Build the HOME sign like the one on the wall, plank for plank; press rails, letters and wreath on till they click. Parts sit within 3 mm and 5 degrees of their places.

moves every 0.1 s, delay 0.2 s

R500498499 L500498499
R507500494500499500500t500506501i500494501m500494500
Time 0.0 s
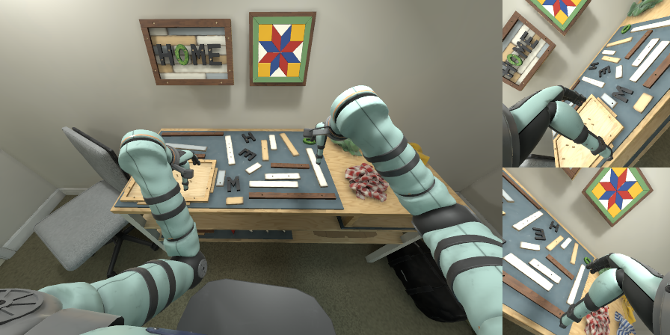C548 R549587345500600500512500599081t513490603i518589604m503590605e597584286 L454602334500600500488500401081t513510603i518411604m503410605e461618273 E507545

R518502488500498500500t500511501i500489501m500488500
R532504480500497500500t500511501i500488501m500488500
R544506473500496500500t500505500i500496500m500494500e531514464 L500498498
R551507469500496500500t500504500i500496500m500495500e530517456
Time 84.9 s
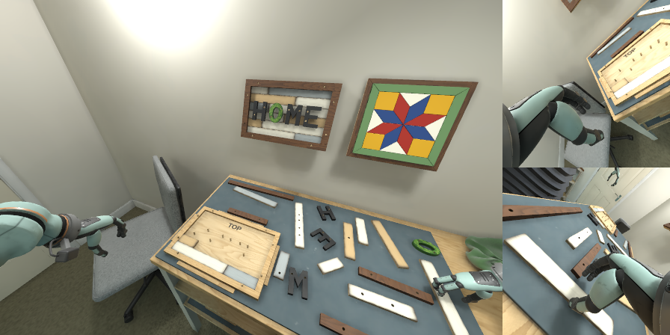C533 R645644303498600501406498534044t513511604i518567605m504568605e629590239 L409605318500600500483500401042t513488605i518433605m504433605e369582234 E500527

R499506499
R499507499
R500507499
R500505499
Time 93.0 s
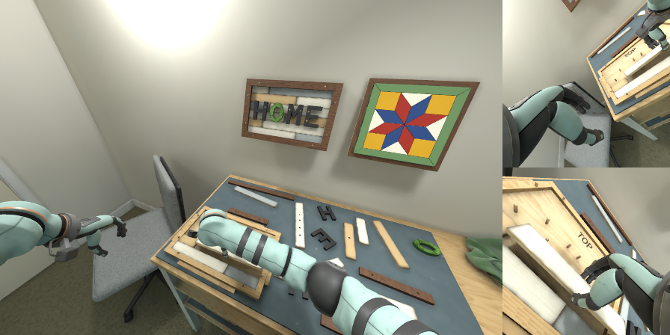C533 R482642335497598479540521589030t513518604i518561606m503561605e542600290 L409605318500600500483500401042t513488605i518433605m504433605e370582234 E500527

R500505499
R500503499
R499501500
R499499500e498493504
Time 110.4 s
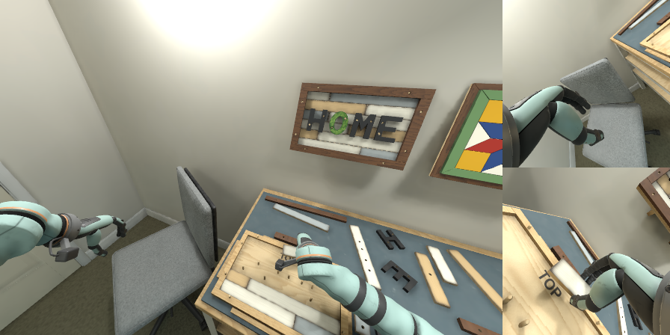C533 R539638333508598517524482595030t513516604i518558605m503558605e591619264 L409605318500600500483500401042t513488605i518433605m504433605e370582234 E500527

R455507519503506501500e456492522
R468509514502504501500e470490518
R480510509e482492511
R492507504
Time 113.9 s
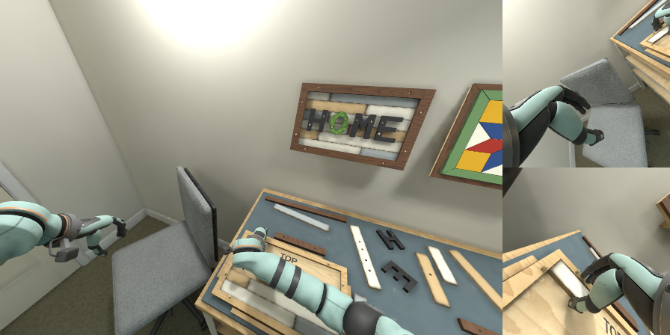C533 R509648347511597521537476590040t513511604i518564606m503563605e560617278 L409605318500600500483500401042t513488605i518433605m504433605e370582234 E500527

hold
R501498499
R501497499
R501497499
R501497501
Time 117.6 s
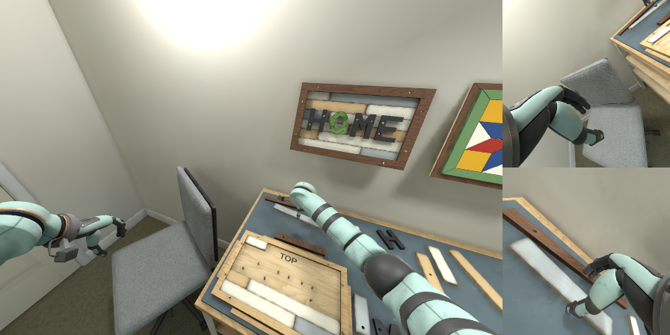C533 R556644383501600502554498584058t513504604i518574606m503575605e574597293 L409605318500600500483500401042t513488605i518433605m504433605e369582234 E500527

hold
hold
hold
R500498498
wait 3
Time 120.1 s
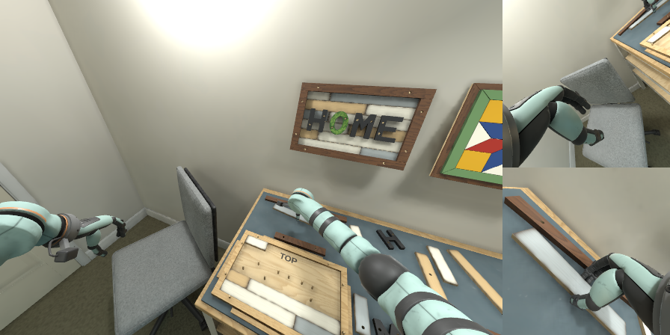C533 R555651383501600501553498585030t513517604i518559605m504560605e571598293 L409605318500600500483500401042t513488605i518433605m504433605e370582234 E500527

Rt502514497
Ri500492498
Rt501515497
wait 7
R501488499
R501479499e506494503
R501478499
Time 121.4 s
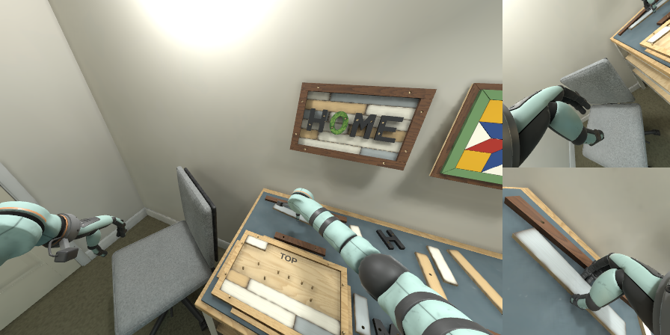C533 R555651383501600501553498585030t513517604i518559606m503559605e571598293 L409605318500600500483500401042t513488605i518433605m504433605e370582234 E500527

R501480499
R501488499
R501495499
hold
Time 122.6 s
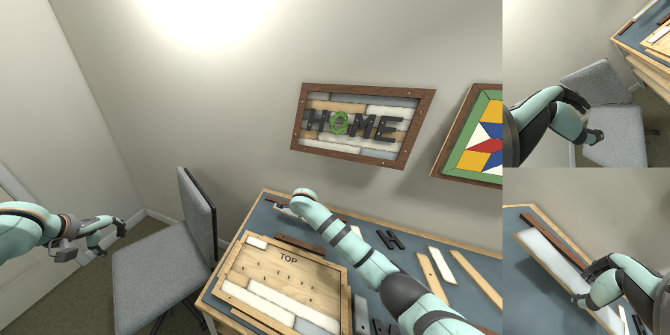C533 R552638369506600507549491587030t513517604i518559606m503559605e580604286 L409605318500600500483500401042t513488605i518433605m504433605e370582234 E500527

R488500442504495494500
R488501444504495494500
R490503450503496495500e502519469
R492505462501498497500e501513477
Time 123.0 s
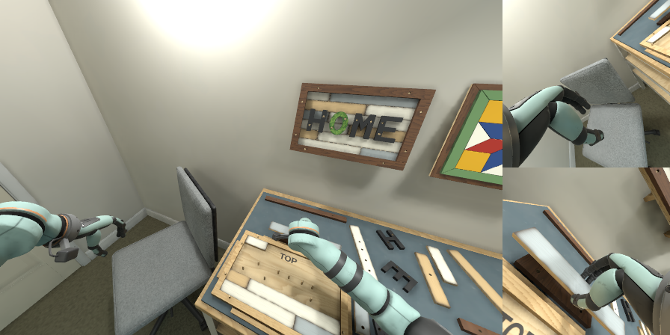C533 R547638345514598516541480589030t513517604i518559606m503559605e586616271 L409605318500600500483500401042t513488605i518433605m504433605e370582234 E500527

R495506474e499509484
R498504486
R500501495500500500500
hold
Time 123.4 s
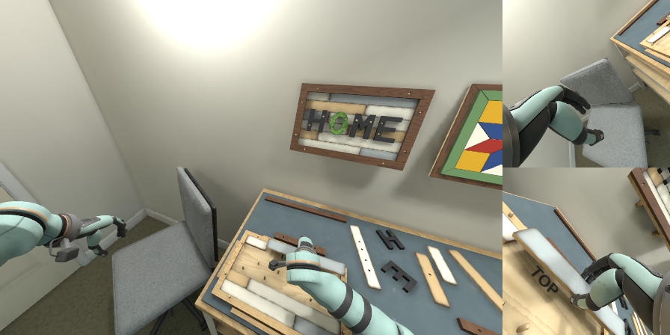C533 R544640331517597518537477590030t513517604i518559606m503559605e587623260 L409605319500600500483500401042t513488605i518433605m504433605e370582234 E500527

hold
R502502499
R503506498
R502508498
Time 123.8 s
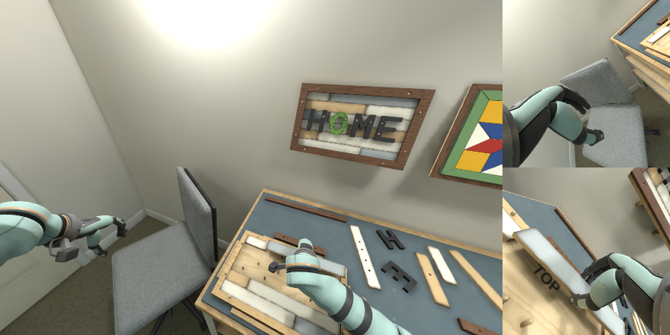C533 R544641330517597518537476590030t513517604i518559606m503559605e587623259 L409605318500600500483500401042t513488605i518433605m504433605e370582234 E500527

R501507499
R501506500
R500505500
R498503500
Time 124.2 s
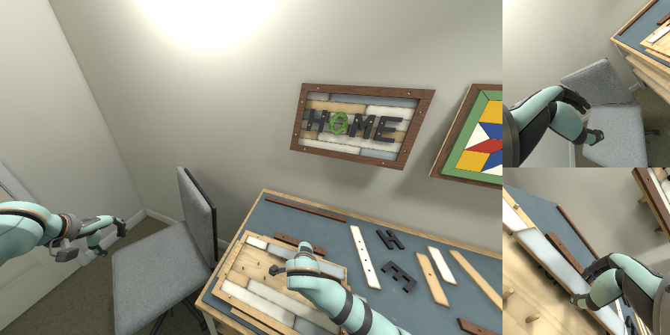C533 R545645330517597518537476590030t513517604i518559606m503559605e588623258 L409605318500600500483500401042t513488605i518433605m504433605e370582234 E500527

R497500501
R496498501
R497499501
R499501500501500501500
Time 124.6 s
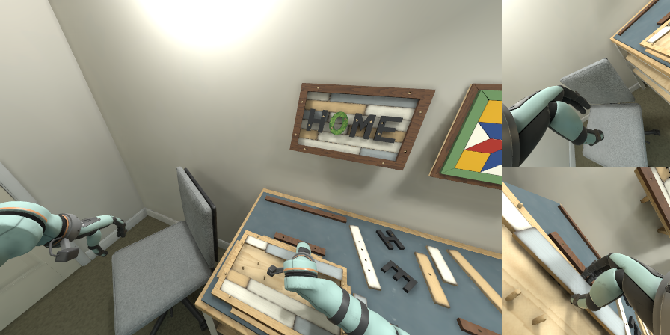C533 R543646331517597518537476590030t513517604i518559606m503559605e588623259 L409605318500600500483500401042t513488605i518433605m504433605e370582234 E500527

R500502499501500503500
R501502499501500503500
R501502499502499503500
R501502498
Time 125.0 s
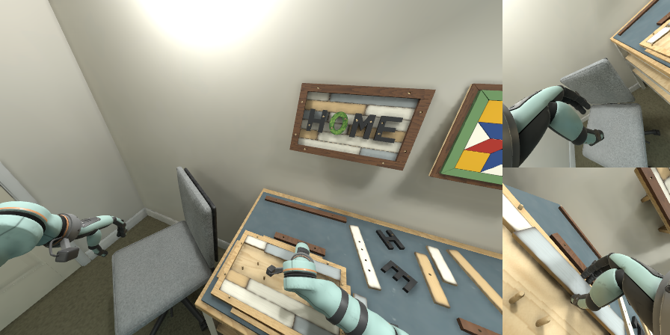C533 R543647331515597519538477589030t513517604i518559606m503560605e588623259 L409605318500600500483500401042t513488605i518433605m504433605e370582234 E500527

R502500499501500502500
R501499499
R501499499
hold
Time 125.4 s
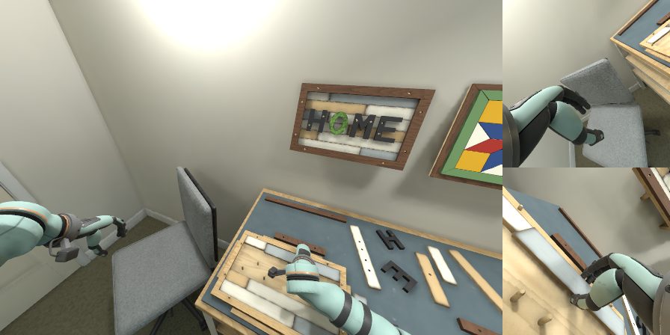C533 R543648331512597521538476589030t513517604i518559606m503560605e590623258 L409605318500600500483500401042t513488605i518433605m504433605e370582234 E500527

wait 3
Rt501507499i500496499m500498499
Rt501500500i500499500m500499500
Rt500499500i500501500m500501500
Rt500499500i500502500m500502500
Rt499498500i500502500m500503500
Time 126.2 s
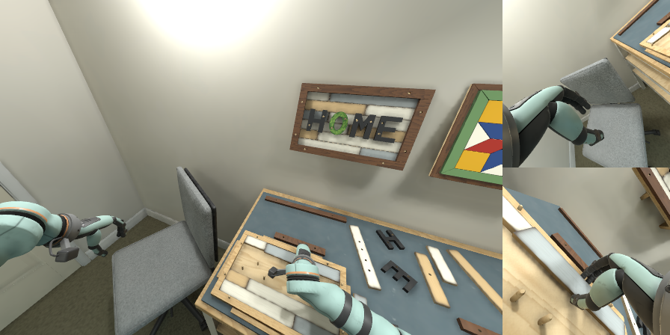C533 R543648331512597521538476589031t513516605i518560606m503560605e590623258 L409605318500600500483500401042t513488605i518433605m504433605e370582234 E500527

Rt500497500i500503500m500503500
Rt500495500i500506500m500505500
Rt500495500i500505500
hold
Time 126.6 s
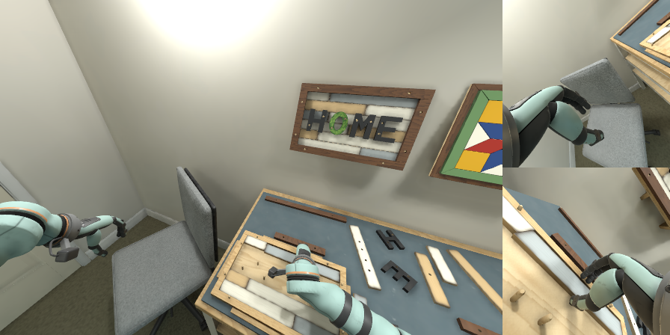C533 R543648331512597521538476589035t513515605i518562606m503563606e590623258 L409605318500600500483500401042t513488605i518433605m504433605e370582234 E500527

Rt499496500
hold
R501498499
R501497499e501498503
Rt500499500
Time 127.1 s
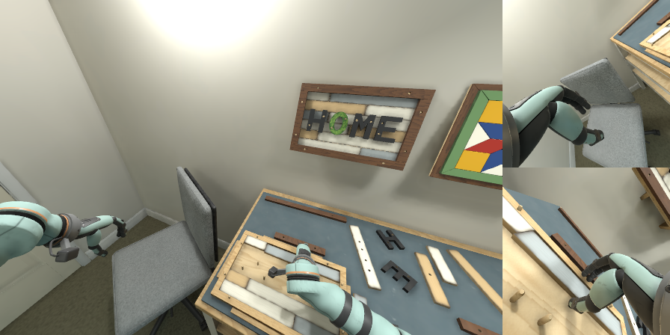C533 R543648331512597521538476589043t513511605i518567606m503567606e590623258 L409605318500600500483500401042t513488605i518433605m504433605e370582234 E500527

R501497502t500502500
R503498504t500503500
R504499505
R503499505
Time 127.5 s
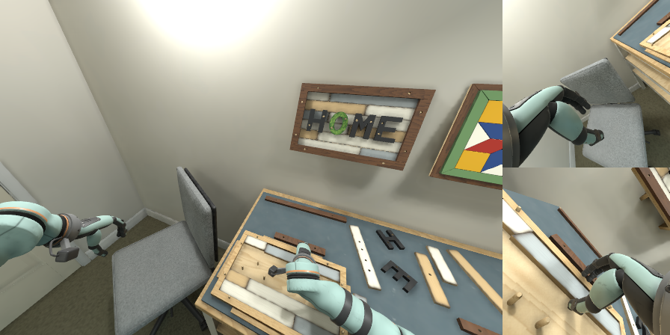C533 R543647332512597521538476589044t512510605i518567606m503567606e590622259 L409605318500600500483500401042t513488605i518433605m504433605e370582234 E500527

R503498504
hold
R501499499
R500499496
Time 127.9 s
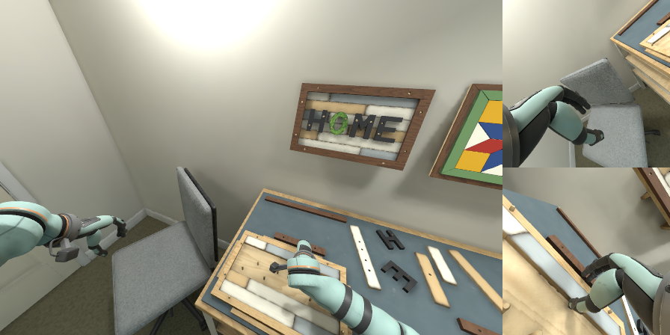C533 R544647334512597521538476589044t512510605i518567606m503567606e591621260 L409605318500600500483500401042t513488605i518433605m504433605e370582234 E500527

R499493496t500503500
R499485497499500500500t500502500
R500481498495500502500t500501500e494501504
R502482500489500506500e491501507
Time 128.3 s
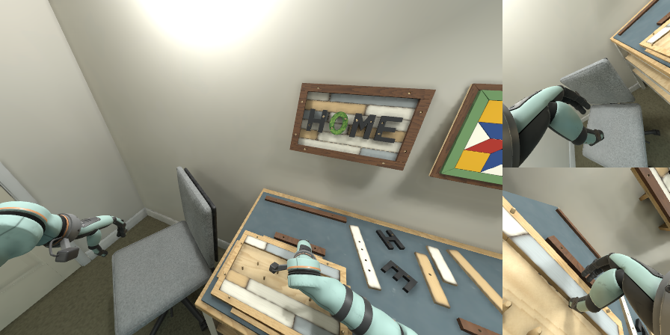C533 R544645333512597521538476589042t512512605i518567606m503567606e590622260 L409605318500600500483500401042t513488605i518433605m504433605e370582234 E500527

R502485501486500508500e487502507
R501489501488500507500t500499500
R501493500493500504500
R501497499497500502500
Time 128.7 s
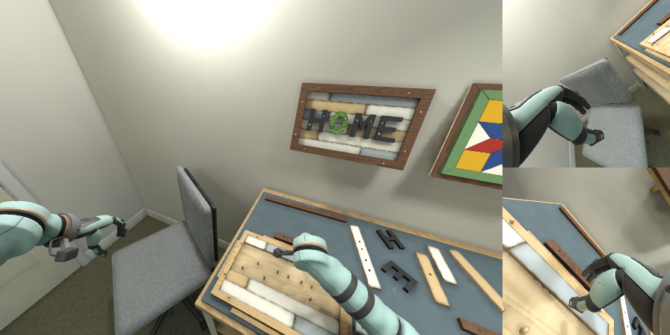C533 R544639333503600504539495592042t513513605i518567606m503567606e586622262 L409605318500600500483500401042t513488605i518433605m504433605e370582234 E500527

hold
hold
hold
hold
hold
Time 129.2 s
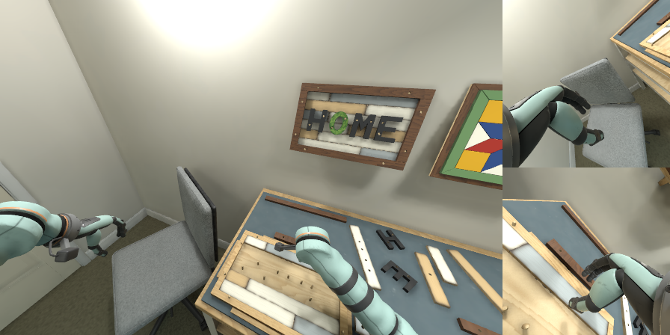C533 R543638332500600500539500592042t512512605i518567606m503567606e584623262 L409605318500600500483500401042t513488605i518433605m504433605e370582234 E500527

R502499500
hold
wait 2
R514498498500504500500t500495500i499505500m500505500
R529498496500508500500t500492500i499508500m500508500
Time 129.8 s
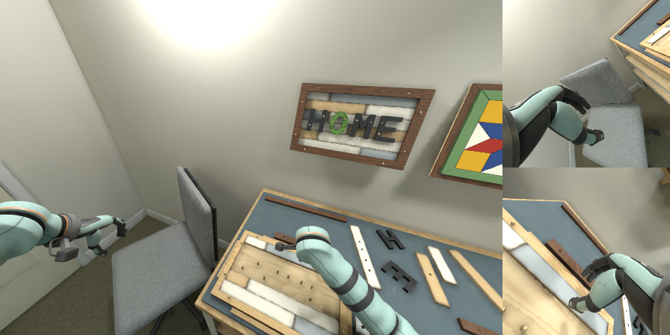C533 R544638333500600500539500592042t512512605i518567606m503567606e584623262 L409605318500600500483500401042t513488605i518433605m504433605e370582234 E500527

R543499494500512500500e517500486
R554499493500515499500e522498483
R559499492500516499500e522498482
R560499492500516499500e521497482
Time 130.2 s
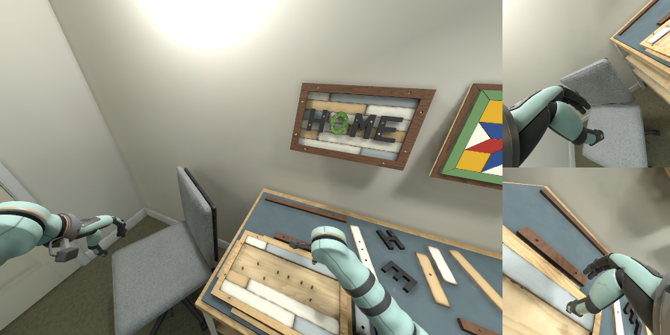C533 R559638331500600500552500585056t512505605i517574606m503574606e588623258 L409605318500600500483500401042t513488605i518433605m504433605e370582234 E500527

R560499493500516499500e520495484
R560498493500517499500e520493485
R560498493501517499500e519492487
R561499493501516499500e518492488
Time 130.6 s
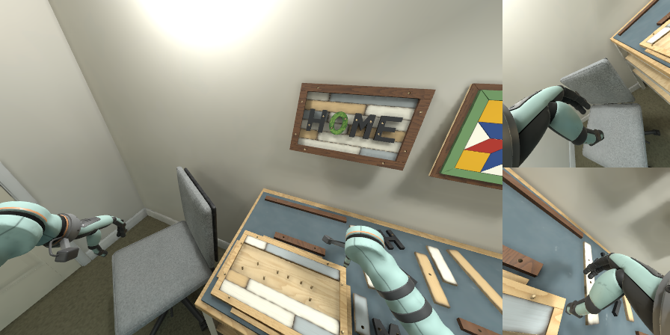C533 R585638328500600499572500570058t512504605i517575606m503574606e598621250 L409605318500600500483500401042t513488605i518433605m504433605e369582234 E500527

R560499492500516499500e517491490
R560499492500517499500e517489493
R560499493500517499500e516488495
R560499493500516499500e515488498
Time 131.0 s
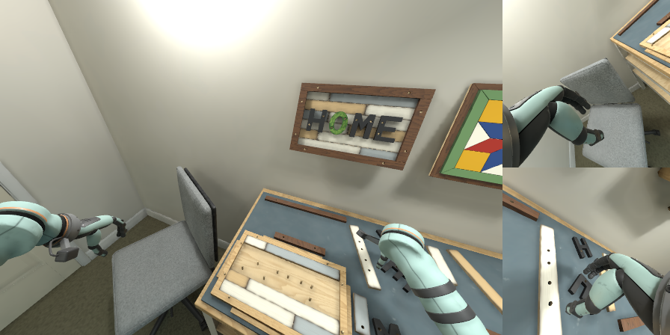C533 R612638325501600500587500549058t512504605i517575606m503574606e606618245 L409605318500600500483500401042t513488605i518433605m504433605e369582234 E500527

R560498493500516499500e514487500
R560498493501517499500e513486503
R559498493501517499500e513484506
R559499492500516499500e512483509
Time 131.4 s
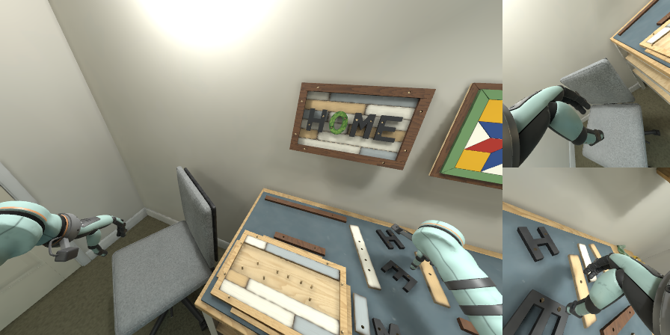C533 R639638322501600499597499526058t512504605i517575606m503574606e613612243 L409605318500600500483500401042t513488605i518433605m504433605e369582234 E500527

R560499493500516499500e511481513
R559499493501516498500e510479517
R554504493501514498500e508479519
R547509495500510499500e505480521
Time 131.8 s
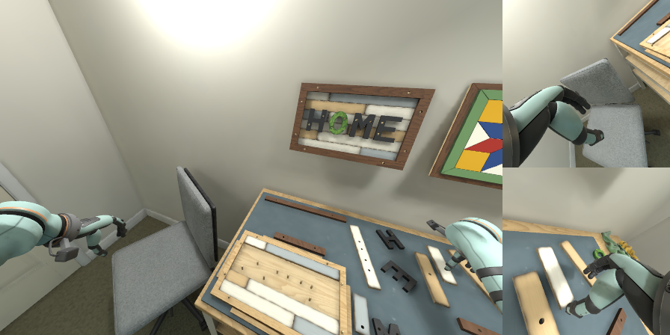C533 R666638320501600499600499500058t512504605i517575606m503574606e619604247 L409605318500600500483500401042t513488605i518433605m504433605e369582234 E500527

R534512496500505499500e502485518
R521512497500502499500
R510506498
hold
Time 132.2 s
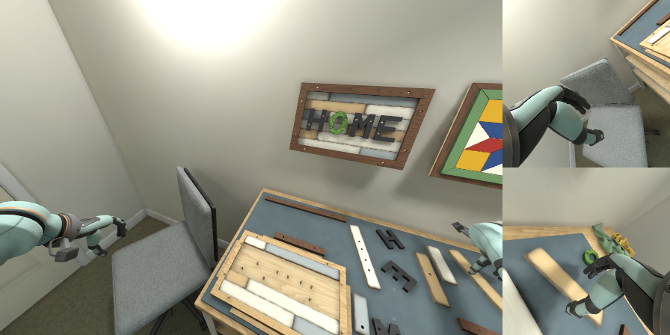C533 R684643317501600499599499487058t512504605i517575606m503575606e621596255 L409605318500600500483500401042t513488605i518433605m504433605e369582234 E500527

R499499499501500499500
R499499499
R499499500t500503500i500499500m500497500
R499504501t500505500i500497500m500495500
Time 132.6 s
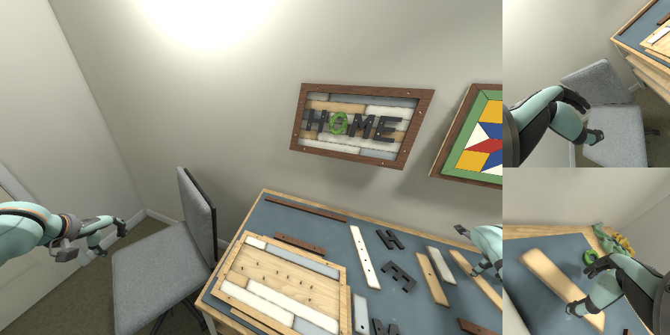C533 R686644317502600500599498487058t512504605i517575606m503574606e621595257 L409605318500600500483500401042t513488605i518433605m504433605e369582234 E500527

R499509502
R499511502t500504500i500497500m500495500
R499511500t500504500i500497500m500495500
R499508499t500504500i500496500m500494500
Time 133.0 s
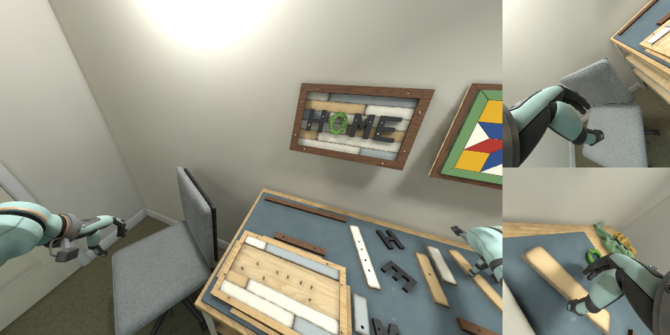C533 R686647318502600500599498487050t513508605i517572606m503570606e620595259 L409605318500600500483500401042t513488605i518433605m504433605e369582234 E500527

R499504499t500504500m500494500
R500501499t500504500i500496500m500494500
Rt500504500i500495500m500494500
Rt500504500m500494500
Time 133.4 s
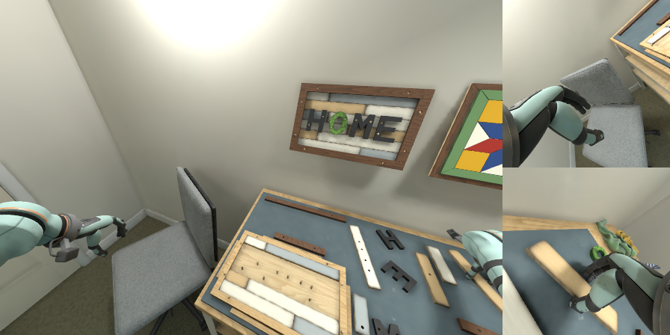C533 R685651318502600500599498487041t513512605i517568606m503563606e619595260 L409605318500600500483500401042t513488605i518433605m504433605e369582234 E500527

Rt500504500i500495500m500494500
Rt500499500i501494500m500499500
Ri501494500m500500499
Ri500493500
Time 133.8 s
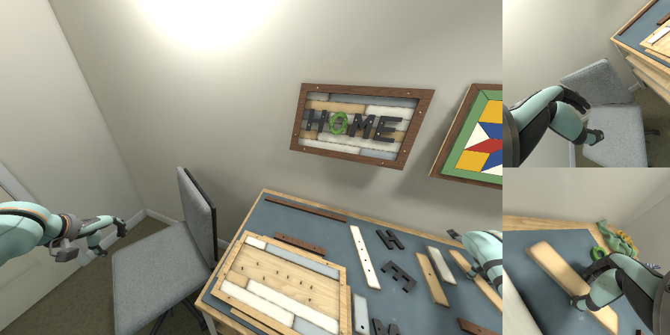C533 R686651318502600500599498487034t513514605i517563606m503558606e619595260 L409605318500600500483500401042t513488605i518433605m504433605e369582234 E500527

Ri500493499
Rt500503500i500498500m500499500
Rt501509499i500496499m500497500
Rt501515498i499494498m500496499
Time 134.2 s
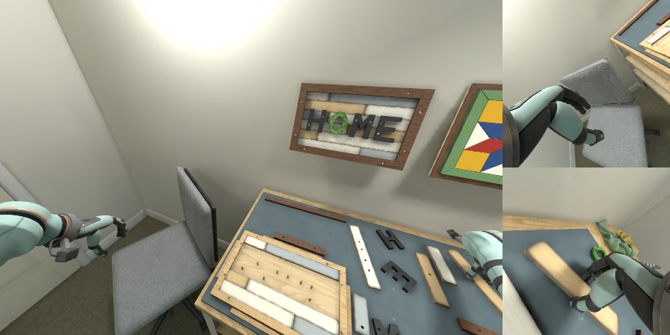C533 R686651318502600500599498487033t512512605i518556606m503559605e619595260 L409605318500600500483500401042t513488605i518433605m504433605e369582234 E500527

Rt501516497i499491497m500495498
hold
Rt501516497i500489497m500494498
R498498499
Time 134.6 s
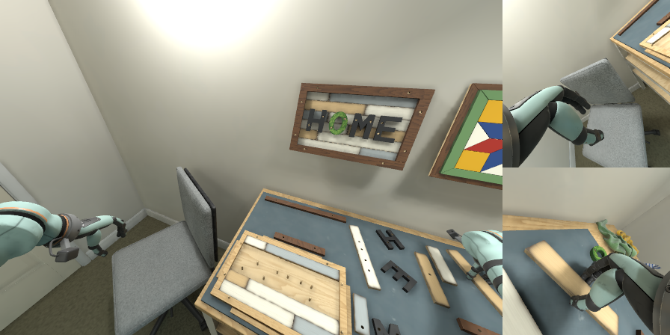C533 R686651318502600500599498487030t513515605i517557605m503557605e619595260 L409605318500600500483500401042t513488605i518433605m504433605e369582234 E500527

hold
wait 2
Rt502516497i500493498
hold
hold
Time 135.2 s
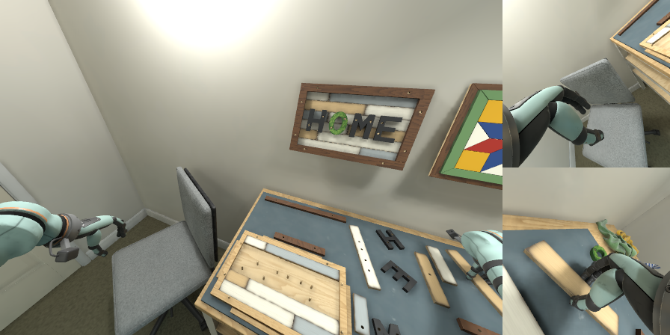C533 R685651318502600500599498487029t513515605i518556605m503557605e619596260 L409605318500600500483500401042t513488605i518433605m504433605e369582234 E500527

Rt501515497i499492498
Rt500515497
Rt499515497
hold
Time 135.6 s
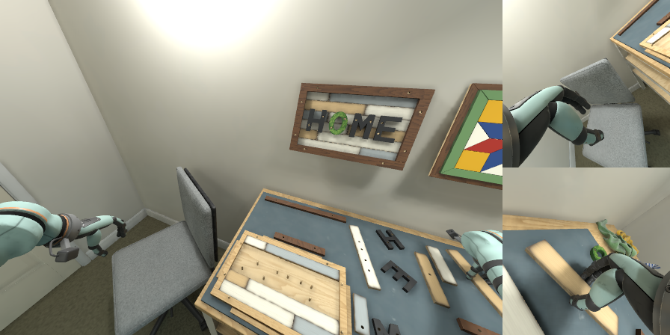C533 R685651318502600500599498487030t513515605i518557605m503557605e619596260 L409605318500600500483500401042t513488605i518433605m504433605e369582234 E500527

hold
hold
R499488499
R499478499
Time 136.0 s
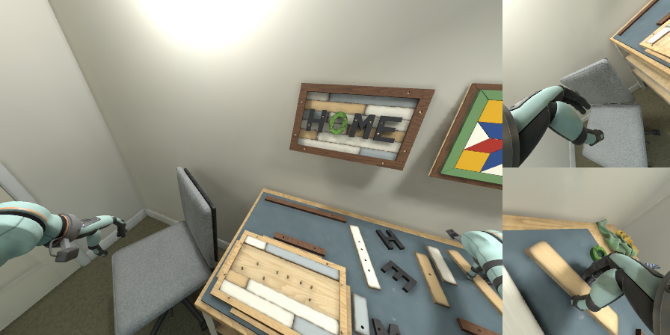C533 R685651318502600500599498487029t512515605i518557605m503557605e619596260 L409605318500600500483500401042t513488605i518433605m504433605e369582234 E500527

R499477499
R500480498
R500488499
hold
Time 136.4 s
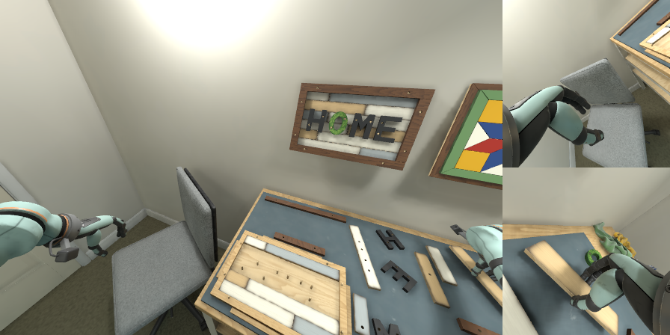C533 R685644318502600500599498487029t512515605i518557605m503557605e620595258 L409605318500600500483500401042t513488605i518433605m504433605e369582234 E500527

R499498499
hold
hold
R491492500500498499500
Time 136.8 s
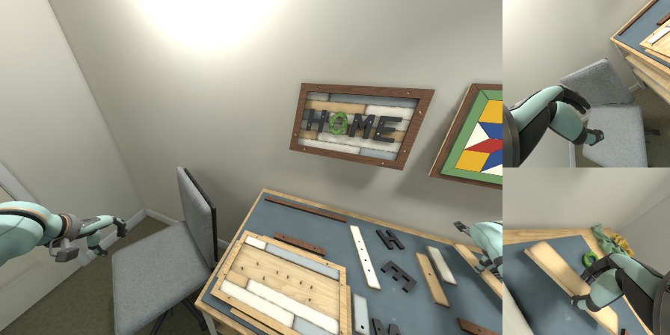C533 R685642318502600500599498487029t512515605i518557605m503557605e621594257 L409605318500600500483500401042t513488605i518433605m504433605e369582234 E500527

R481487501501495499500
R472489501501494500500
R465494502501492500500e498514482
R456497503501490499500e496517480
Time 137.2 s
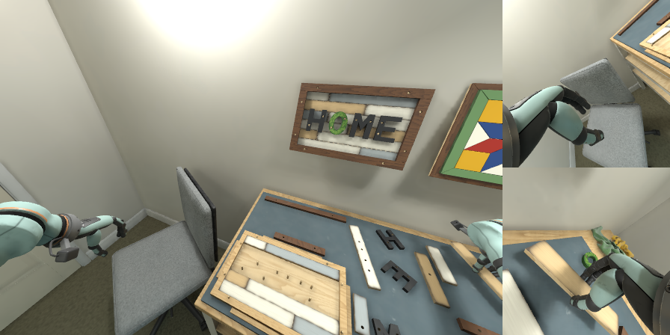C533 R681639319503600501599497490029t512515605i518557605m503557605e621597254 L409605318500600500483500401042t513488605i518433605m504433605e369582234 E500527

R448499504501489499500e492520482
R444499505502488500500e489520485
R442499505502487500500e488518488
R441500504501486499500e487517491
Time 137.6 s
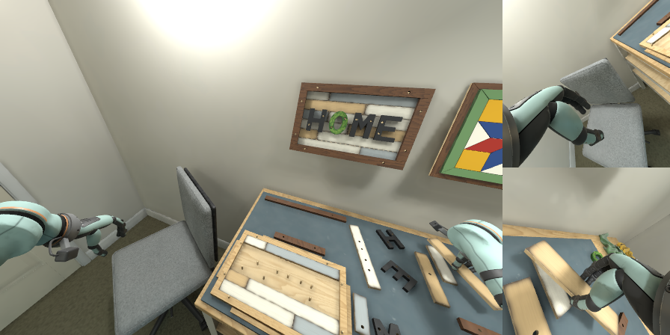C533 R662638320505600503600495505029t512515605i518557605m503557605e619604245 L409605318500600500483500401042t513488605i518433605m504433605e369582234 E500527

R440500504501486499500e486516494
R441499505501487499500e485515498
R441499505501487499500e484514501
R441500505502487499500e483514503
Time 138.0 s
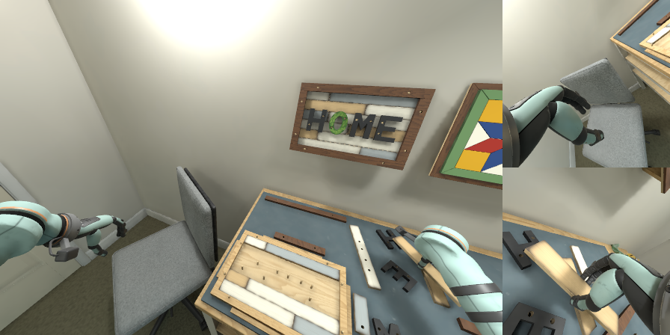C533 R636638323506600506597493525029t512515605i518557605m503557605e614612240 L409605318500600500483500401042t513488605i518433605m504433605e369582234 E500527

R441500506502487499500e483513505
R441500505501486499500e482512508
R441499505501486498500e481511510
R441499505501487498500e480510512
